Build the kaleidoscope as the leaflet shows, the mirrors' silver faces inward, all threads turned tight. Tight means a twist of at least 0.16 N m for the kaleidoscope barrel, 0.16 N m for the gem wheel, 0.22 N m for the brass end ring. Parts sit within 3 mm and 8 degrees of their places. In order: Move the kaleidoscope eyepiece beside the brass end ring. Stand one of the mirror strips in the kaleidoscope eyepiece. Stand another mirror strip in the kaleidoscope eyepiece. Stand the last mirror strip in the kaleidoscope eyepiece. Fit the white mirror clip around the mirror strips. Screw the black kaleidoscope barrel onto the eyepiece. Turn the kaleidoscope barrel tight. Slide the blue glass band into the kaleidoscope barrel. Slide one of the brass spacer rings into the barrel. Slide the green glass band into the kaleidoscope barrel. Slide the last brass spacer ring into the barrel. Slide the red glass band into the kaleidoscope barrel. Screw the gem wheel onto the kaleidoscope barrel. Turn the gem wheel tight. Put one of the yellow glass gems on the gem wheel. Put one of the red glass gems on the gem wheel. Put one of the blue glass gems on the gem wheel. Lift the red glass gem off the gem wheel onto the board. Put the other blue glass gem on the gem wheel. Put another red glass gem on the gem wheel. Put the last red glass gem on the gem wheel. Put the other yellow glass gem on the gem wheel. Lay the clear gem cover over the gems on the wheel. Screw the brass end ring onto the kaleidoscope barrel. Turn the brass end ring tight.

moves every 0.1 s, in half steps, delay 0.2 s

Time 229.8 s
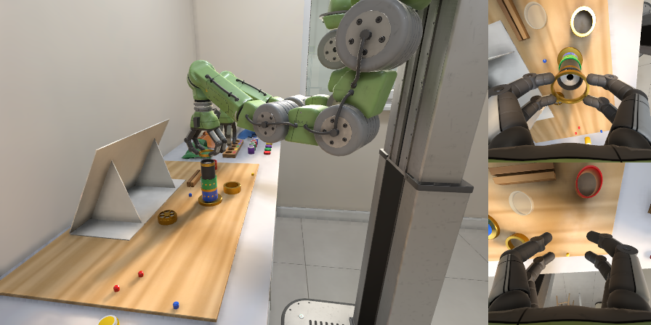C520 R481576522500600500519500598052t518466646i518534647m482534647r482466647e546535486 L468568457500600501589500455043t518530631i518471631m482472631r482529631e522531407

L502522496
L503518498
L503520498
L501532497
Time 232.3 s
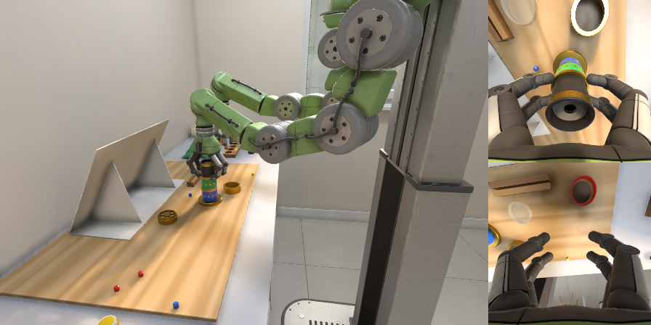C520 R474579527501600499528501596060t518462646i518537647m482538647r482462647e537533491 L468588457500600501589500455044t518531631i518471631m482471631r482530631e523544406

R449530535503522501500 L503484498t500504504i500494504m500493504r500506505
R464526525504514502500 L502470496m500494504r500505504
R483524514502508503500 L502450496t500501502i500497503r500502502
R497522502 L503434498m500499501
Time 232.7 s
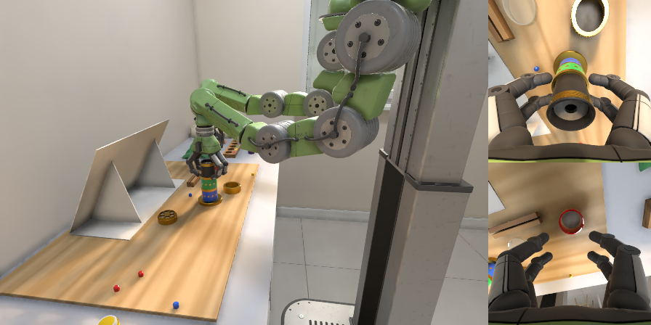C520 R461586535501600499543500590060t518461646i518538647m482538647r482462647e527531498 L468586457500600501589500455053t518535634i518466633m482466634r482535634e523542406

R503512498 L503416498t500499500
L503408498
L501418497497500499500t500501501
L501434497t500501501
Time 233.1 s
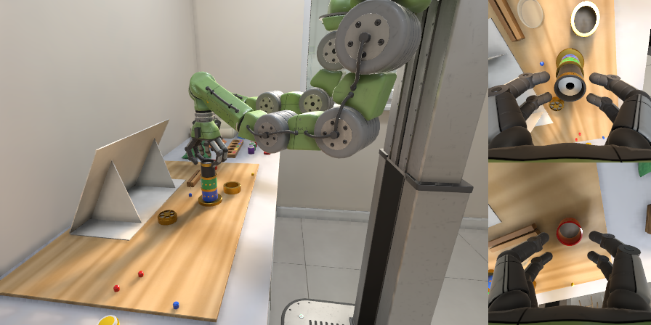C520 R459590537500600500545500589060t518461646i518538647m482538647r482462647e526532498 L468571457500600501589501455055t518535635i518464635m482464635r482536635e522531407

L502458499
L502478499
L502492496
L502496496
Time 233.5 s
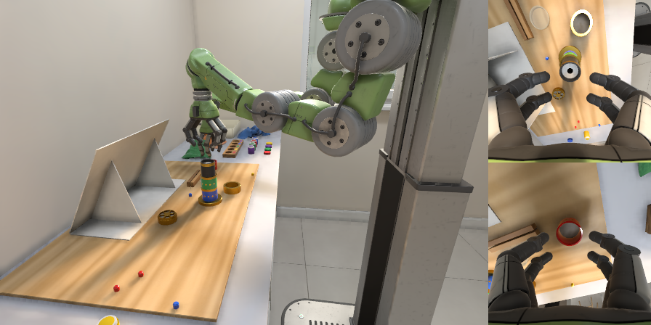C520 R459590537500600500545500589060t518461646i518538647m482538647r482462647e526532498 L468559457500600500589500455055t518536636i518464635m482464635r482536635e521523408

hold
hold
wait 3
R499510498
R499524498
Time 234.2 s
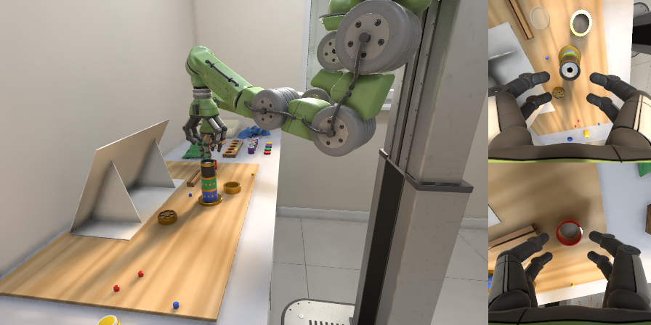C520 R459590537500600500545500589060t518461646i518538647m482538647r482462647e526532498 L468558457500600500589500455055t518536636i518464635m482464635r482536635e521523408

R499532498
R499534498
R499530498
R502524499t500503500i500497500m500497500r500503500
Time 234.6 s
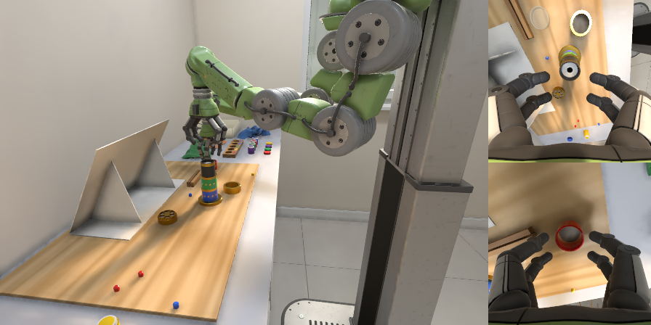C520 R459596537500600500545500589060t518461646i518538647m482538647r482462647e526535498 L468558457500600500589500455055t518536636i518464635m482464635r482536635e521523408

R503520498t500505500i500495500m500495500r500505500
R503516498t500505500i500495500m500495500r500505500
R501508497t500505500i500495500m500495500r500505500
Rt500505500i500494500m500495500r500505500
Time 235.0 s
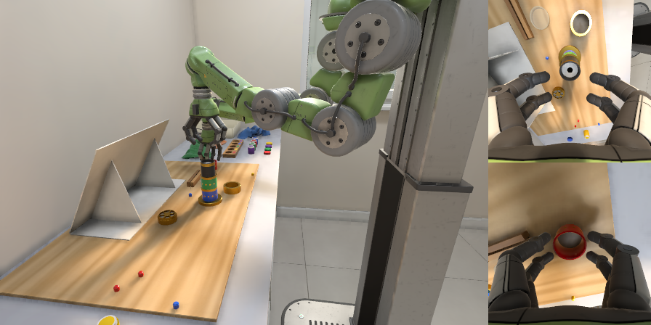C520 R459602537500600500545500589052t518466646i518534647m482534647r482466647e526536498 L468558457500600500589500455055t518536636i518464635m482464635r482536635e521523408

Rt500505500i500494500m500495500r500505500
Rt500505500i500494500m500495500r500505500
Rt500505501i500499500m500494500r500501500
Rt500502500i500495499m500495499r500505499
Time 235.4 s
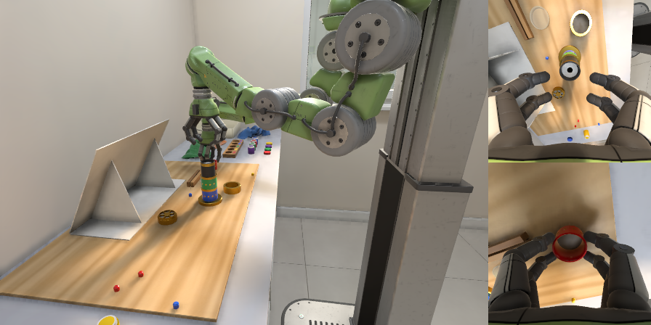C520 R458602537500600500545500589042t518471646i518529647m482530647r482470647e526536498 L468558457500600500589500455055t518536636i518464635m482464635r482536635e521523408

Rt500507497i500487496m500488496r500513496
R503496498t500512496i500479494m500480494r500521494
R503488498t500514495i500479493m500480493r500521493
R502480499t500513496m500481494r500521494
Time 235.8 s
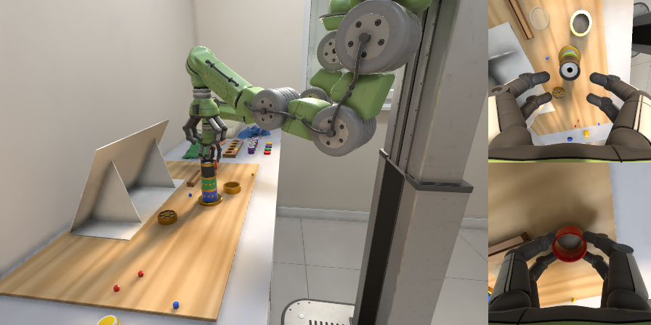C520 R459602537500600500545500589038t518472646i518527646m482528646r482472646e526536498 L468558457500600500589500455055t518536636i518464635m482464635r482536635e521523408

R501476497
R501478497
R501486497i500481494
hold
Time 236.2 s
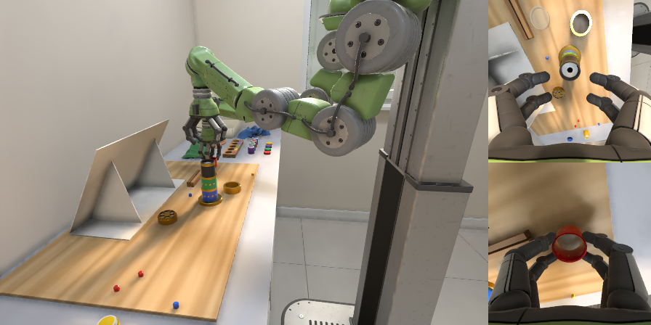C520 R458598537500600500545500589037t519473646i518526646m482527646r482472646e526535498 L468558457500600500589500455055t518536636i518464635m482464635r482536635e521523408

R503498498
hold
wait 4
R501496497
hold
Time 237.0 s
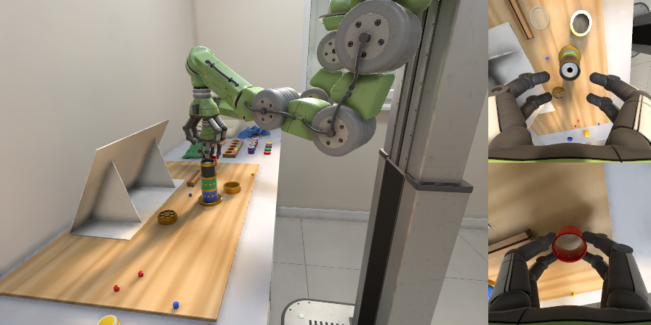C520 R458598537500600500545500589038t519473646i518526646m482527646r482472646e526535498 L468558457500600500589500455055t518536636i518464635m482464635r482536635e521523408

hold
hold
R505486492501498502500 L486496485500498500500
R505474482e502502496 L469496470500492500500e482488490
R507464462500496500500 L456498445500486500500
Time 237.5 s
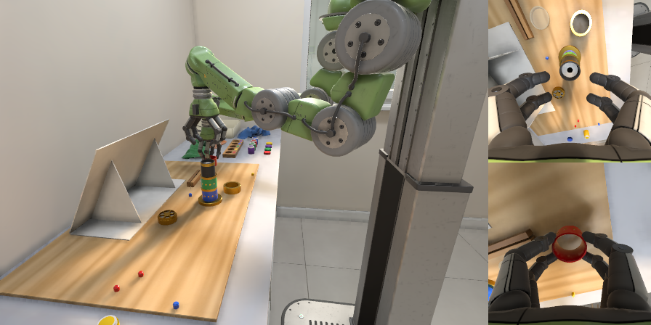C520 R459596537500600500545500589038t519473646i518526646m482527646r482472646e526535498 L466558456500600500590500456055t518536636i518464635m482464635r482536635e520522408

R513462442502492499500 L447500420500480500500
R518466420500488500500 L443502396500474500500
R519472407499486498500 L446502382501470502500
R518484413499488498500 L452506376499468503500
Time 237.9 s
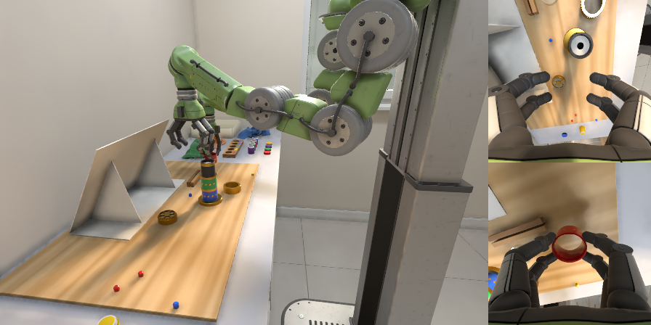C520 R461589525499600501539500592038t519473646i518526646m482527646r482472646e531536491 L455558441501600500595499469055t518536636i518464635m482464635r482536635e516522401

R516494428499490498500 L457508373498466501500
R513504449499494498500 L466510372500466500500
R507508467499496498500 L473512375500468500500
R504506483 L485514387498474501500
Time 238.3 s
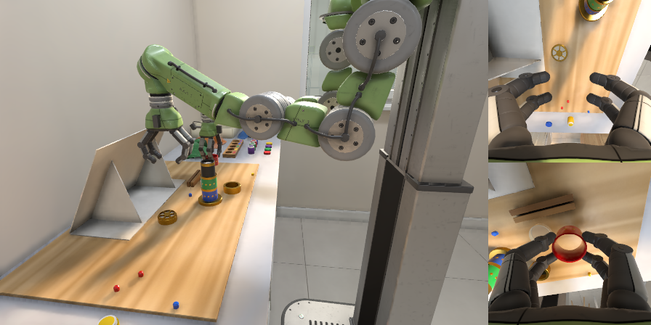C520 R464588510500600501533499595038t519473646i518526646m482527646r482472646e536537484 L445560413500600501600500494055t518536636i518464635m482464635r482536635e513525389

L496514405498480501500
L507510434498486501500
L512506459498492501500
L510504482
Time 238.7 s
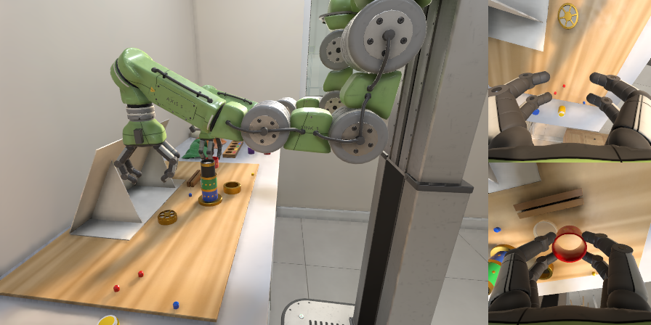C520 R464589508500600500532500595038t519473646i518526646m482527646r482472646e536537483 L443563393500600501599500510055t518536636i518464635m482464635r482536635e514528380

hold
Le507458500
Le507456500
hold
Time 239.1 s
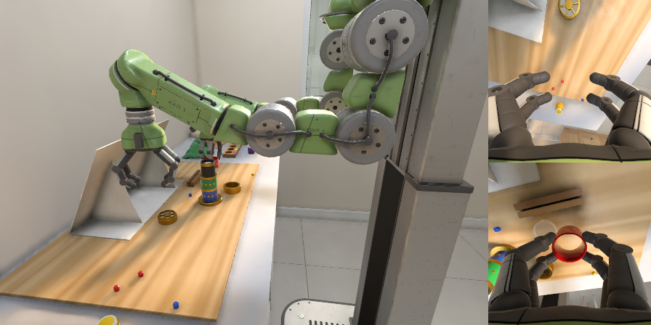C520 R464589508500600500532500595038t519473646i518526646m482527646r482472646e536537483 L444564390500600500599500511055t518536636i518464635m482464635r482536635e515529379

hold
hold
L504498500
Le509458499
L503498501
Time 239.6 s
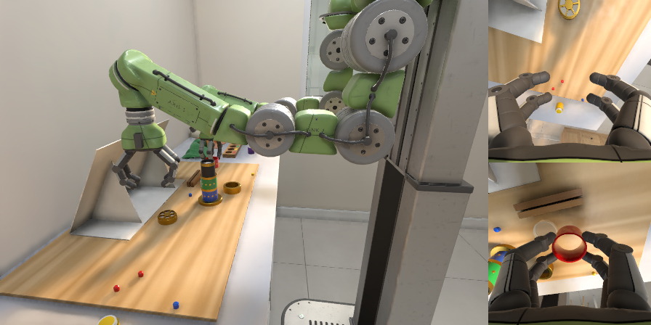C520 R464589508500600500532500595038t519473646i518526646m482527646r482472646e536537483 L444564390500600500599500511055t518536636i518464635m482464635r482536635e515529379

Le506458498
hold
R502494499 L502494499500498500500
R502484499e500486500 L502484499e496484500
R502468499e500470500 L503470498500500500500e496470500
R503454501e498460501 L503456498e496458500
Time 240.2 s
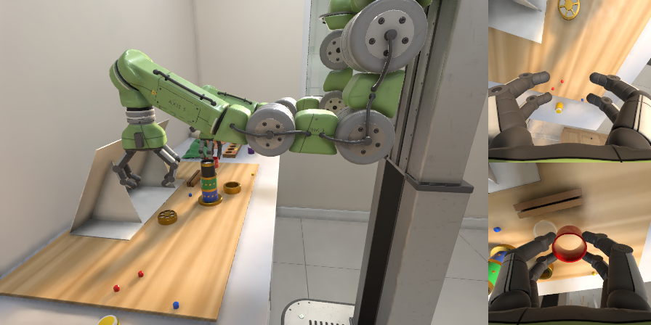C520 R464588508500600500532500595038t519473646i518526646m482527646r482472646e536536483 L444563390500600500599500512055t518536636i518464635m482464635r482536635e515527379

R504446500e498454501 L504446500e496450500
R503448498t499513496i501481494m501481494r501520494e498452501 L503448501e496450500
R502454499i501481494m501481494r501520494e498454501 L502452499e496454500
R502456499i501481494m501481494r501520494e498456501 L502456499e496456500
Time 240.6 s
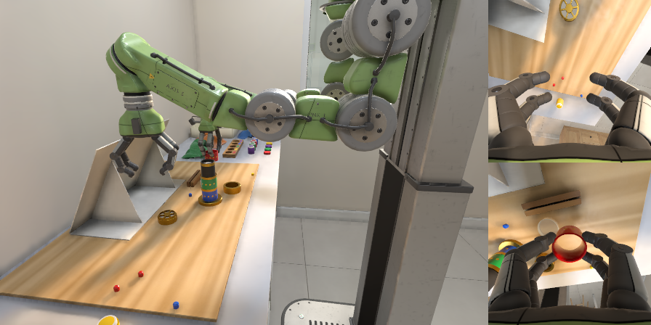C520 R464578508500600500532500595037t519473646i518526646m482527646r482472646e536526483 L444553391500600500599500512055t518536636i518464635m482464635r482536635e515517379

R502456499i501481494m501481494r501520494e498456501 L502456499e497458499
R502456499i501481494m501481494r501520494e498456501 L503456498e497458499
R503456501i501481494m501481494r501520494e498458501 L503456498e497458499
R503460501i501481494m501481494r501520494e498460501 L503460498e496462500
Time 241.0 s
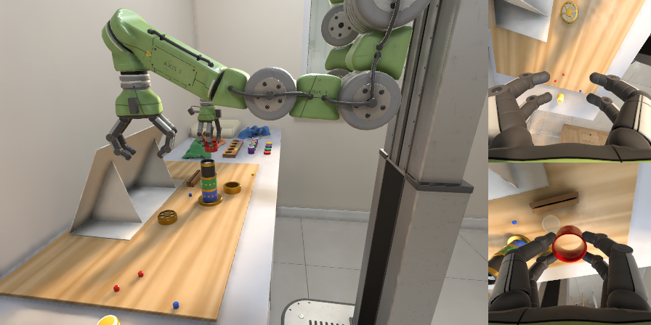C520 R464568508500600500532500595038t518473646i518526646m482527646r482472646e536516483 L444543391500600500599500512055t518536636i518464635m482464635r482536635e515507379

R502472499i501481494m501481494r501520494e500468500 L502472499e498470501
R503486498i501481494m501481494r501520494e500482500 L502486499e498484501
Ri501481494m501481495r501520494 Le497496499
R502498499i501481494m501481495r501520494
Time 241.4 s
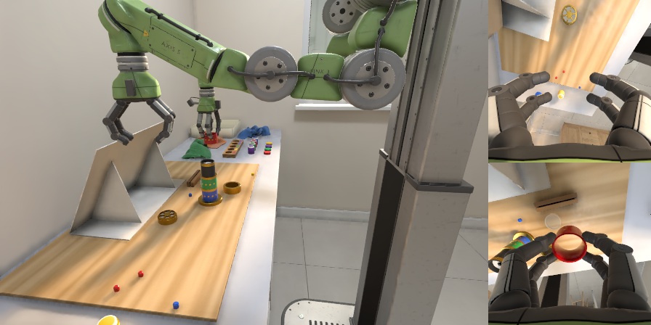C520 R464561508500600500532500595038t518473646i518526646m482527646r482472646e536510483 L444536390500600500599500512055t518536636i518464635m482464635r482536635e515501379

Ri501481494m501481494r501520494
Ri501481494m501481494r501520494
R502496496i501481494m501481494r501520494 L504498500
R505494482501494502500i501481494m501481494r501520494
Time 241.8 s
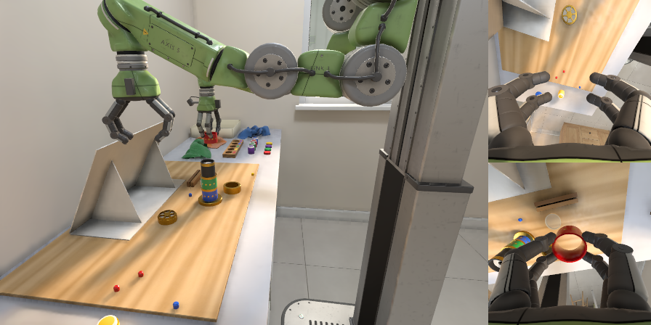C520 R464561508500600500532500595038t518473646i518526646m482527646r482472646e536510483 L444536390500600500599500512055t518536636i518464635m482464635r482536635e515501379

R507490462501486502500i501481494m501481494r501520494
R507484434500476500500i501481494m501481494r501520494
R508480409499466498500i501481494m501481494r501520494
R510478389498454501500i501481494m501481494r501520494
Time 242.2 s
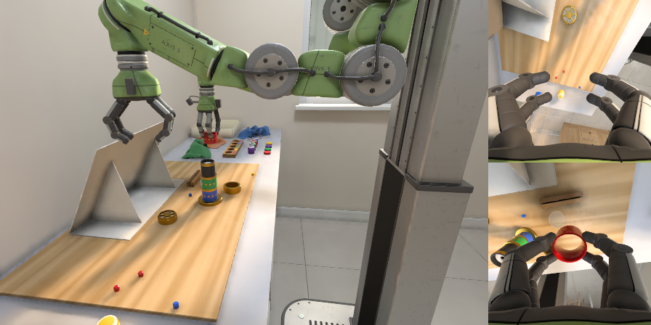C520 R465560500500600501522499598038t518473646i518526646m482527646r482472646e539510479 L444536391500600500599500512055t518536636i518464635m482464635r482536635e516501379

R511476377498446501500i501481494m501481494r501520494
R513480375499446498500i501481494m501481494r501520494
R512484381499448498500i501481494m501481494r501520494
R510492401497458499500i501481494m501481494r501520494
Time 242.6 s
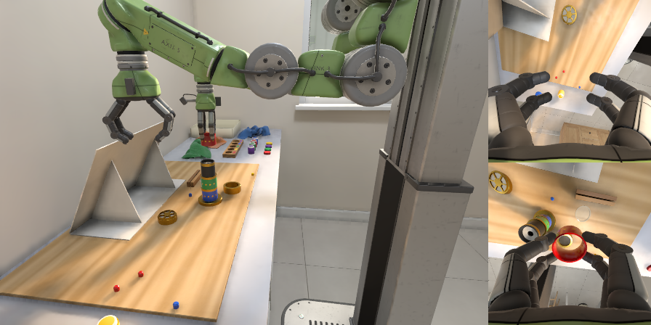C520 R466555474499600501484499599038t518473646i518526646m482527646r482472646e543508471 L444536390500600500599500512055t518536636i518464635m482464635r482536635e515501379

R508500424497470499500i501481494m501481494r501520494
R507512455497484499500i501481494m501481494r501520494
R504520483500492500500i501481494m501481494r501520494
R503514498i501481494m501481494r501520494
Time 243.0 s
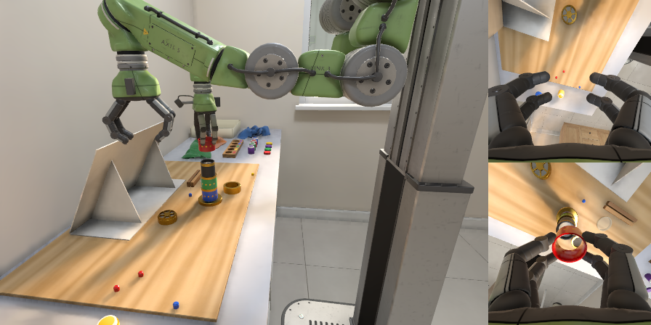C520 R468555457500600500462500592038t518473646i518526646m482527646r482472646e543509466 L444536390500600500599500512055t518536636i518464635m482464635r482536635e515501379

R503504501498500501500i501481494m501481494r501520494
Ri501481494m501481494r501520494e493514500
Ri501481494m501481494r501520494
Ri501481494m501481494r501520494
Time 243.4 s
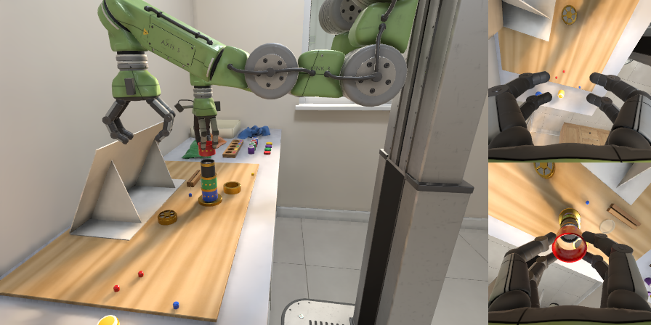C520 R468558457499600499461500592038t518473646i518526646m482527646r482472646e544510466 L444536390500600500599500512055t518536636i518464635m482464635r482536635e515501379

Ri501481494m501481494r501520494
Ri501481494m501481494r501520494
Ri501481494m501481494r501520494
Ri501481494m501481494r501520494
Ri501481494m501481494r501520494
Ri501481494m501481494r501520494
Ri501481494m501481494r501520494
Ri501481494m501481494r501520494
Ri501481494m501481494r501520494
Ri501481494m501481494r501520494
Ri501481494m501481494r501520494
Ri501481494m501481494r501520494
R501498502i501481494m501481494r501520494
Ri501481494m501481494r501520494
Ri501481494m501481494r501520494
Ri501481494m501481494r501520494
Ri501481494m501481494r501520494
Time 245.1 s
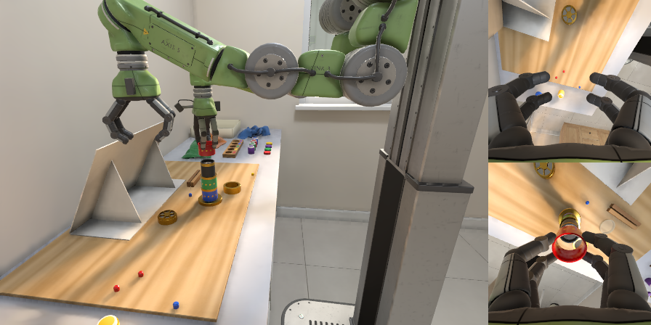C520 R468558457499600499461500592038t518473646i518526646m482527646r482472646e543511466 L444536390500600500599500512055t518536636i518464635m482464635r482536635e515501379

R503504501i501481494m501481494r501520494
R503518501i501481494m501481494r501520494
R503526501i501481494m501481494r501520494
R502524499i501481494m501481494r501520494
R502522499i501481494m501481494r501520494
R502518499i501481494m501481494r501520494
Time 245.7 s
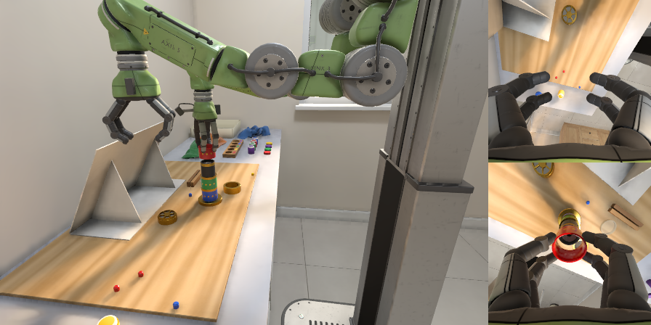C520 R468562457500600499461500592038t518473646i518526646m482527646r482472646e544513466 L444536390500600500599500512055t518536636i518464635m482464635r482536635e515501379

R503522501i501481494m501481494r501520494
R503530501i501481494m501481494r501520494
R503538501i501481494m501481494r501520494
R503538501i501481494m501481494r501520494
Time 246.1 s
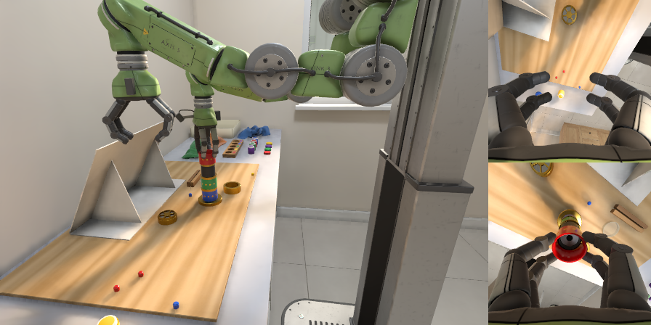C520 R468567457500600500461500592038t518473646i518526646m482527646r482472646e544515466 L444536390500600500599500512055t518536636i518464635m482464635r482536635e515501379

R503534501i501481494m501481494r501520494
R503526501t500514496i501481495m501481495r501520495
R502514499i501481495m501481495r501520495
R502504499i501481494m501481494r501520494
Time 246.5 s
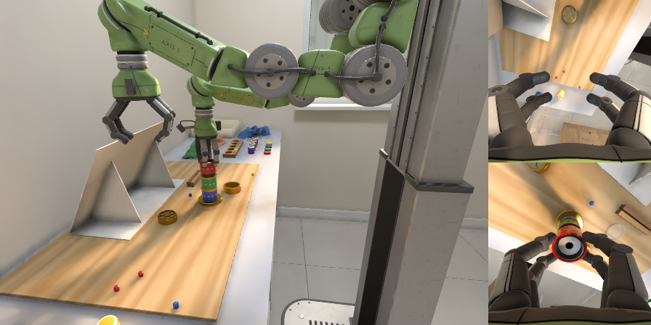C520 R468575457500600500461500592038t518473646i518526646m482527646r482472646e545518466 L444536390500600500599500512055t518536636i518464635m482464635r482536635e515501379

Ri501481494m501481494r501520494
Ri501480494m501480494r501520494
Ri501480494m501480494r501520494
Ri501480494m501481494r501520494
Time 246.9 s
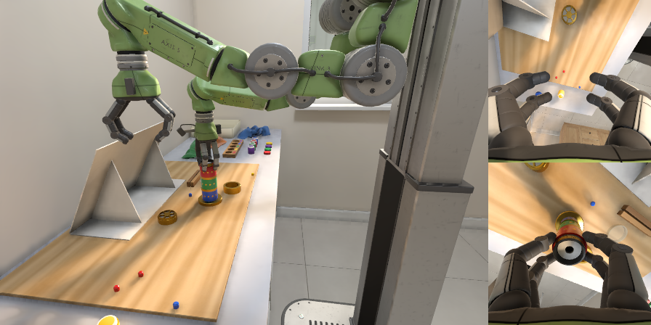C520 R468577457499600499461500592037t519473646i518527647m482528646r482472646e545519466 L444536390500600500599500512056t518536636i518464635m482464635r482536635e515501379

Ri501481494m501481494r501520494
Ri502481494m502481494r502520494
Ri502480494m502480494r502520494
Ri502480494m502480494r502520494 Lt500501501i500499502m500499501r500501502
Ri502480494m502481494r502520494 Lt500509506i500491507m500491506r500509507
Ri502481494m502481494r502520494 Lt500522511i500478511m500478511r500522511
Ri502481494m502481494r502520494 Lt500531509i500469509m500469509r500531509
Ri502480494m502480494r502520494 Lt500526504i500473504m500473504r500527504
Ri502480494m502480494r502520494 Lt500515500
Ri502480494m502481494r502520494
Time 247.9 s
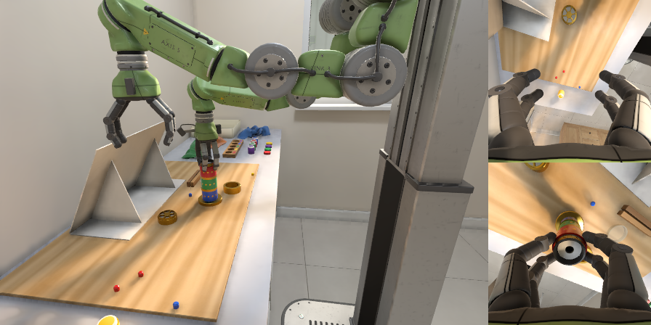C520 R468577457499600499461500592037t519473646i518527647m482528646r482472646e545519466 L444536390500600500599500512112t518564647i518436647m482436647r482564647e515501379

Ri502481494m502481494r502520494
Ri502481494m502481494r502520494
R503498501t500508498i501489497m501489497r501511497
Rt500501500i500499500m500499500r500501500
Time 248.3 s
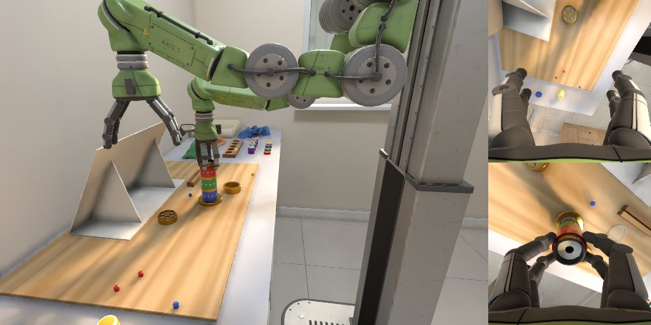C520 R468577457499600499461500592037t519473646i518527647m482528646r482472646e545519466 L444536390500600500599500512126t518574647i518426647m482426646r482574647e515501379

R503496501t500499500i500501500m500501500r500499500
Rt500498500i500501500m500501500r500499500
Rt500498500i500501500m500501500r500498500 L502502506500504500500t500495500i500505500m500506500r500495500
Rt500498500i500502500m500502500r500498500 L500512522500512500500t500489500i500511500m500511500r500489500
R503492501t500493500i500509500m500508500r500492500 L498528537500524500500t500488500i500512500m500512500r500488500e494510516
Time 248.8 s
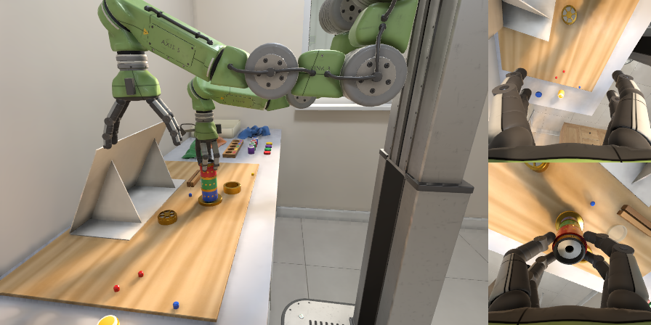C520 R468576457499600499461500592042t519471646i518529647m482530647r482470647e545519466 L444536390500600500599500512126t518573647i518426647m482426646r482573647e515501379

R503478501t500492500i500509500m500508500r500492500 L494548554500536500500t500491500i500511500m500512500r500489500e494514520
R501464502r500494500 L491568565500546500500t500494500i500511500m500512500r500489500
R502458503e493496500 L492586574501556502500t500495500i500511500m500512500r500489500e494522516
R504460514500504500500e495496503 L492594576501562502500t500495500i500511500m500512500r500489500
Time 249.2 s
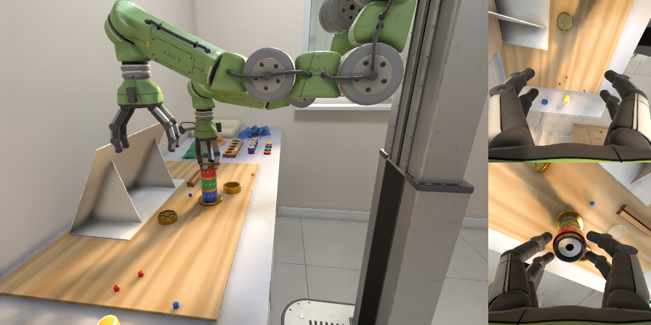C520 R468573457499600500461500592057t519464646i518537647m482537647r482463647e545517466 L442545400501600500600499490102t518559647i518441647m482442647r482559647e514505384

R509462532500508500500 L490598577501564502500t500493500i500511500m500512500r500489500
R514462555501514497500 L491590572501560502500t500492500i500510500m500505500r500490500
R518458576501520497500 L495576563501548502500t500491500i500505500m500505500r500495500
R521456593500526500500 L497560547501536502500t500491500i500504500r500497500
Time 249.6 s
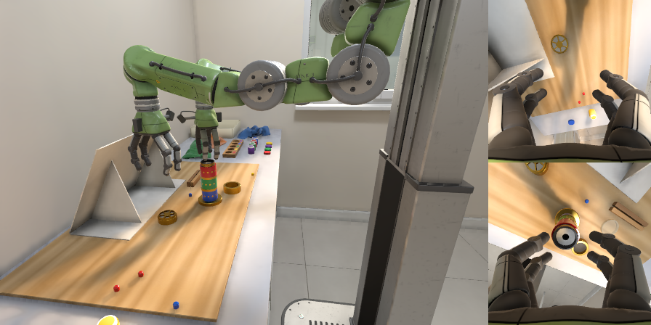C520 R469565462499600500464500593060t519462646i518538647m482538647r482462647e546515468 L440565416501600499585499447081t518552647i518455647m482457647r482545647e511509391

R523458604500530500500 L497540533504524502500t500502500r500498500
R525458610502532499500e502482529 L500522519504514502500t500499500i500509499m500509499r500491499
R526462611502534499500e497484533 L502508506501506502500t500496500i500501500m500501500r500499500
R524468613502534499500e494482532 Lt500496499
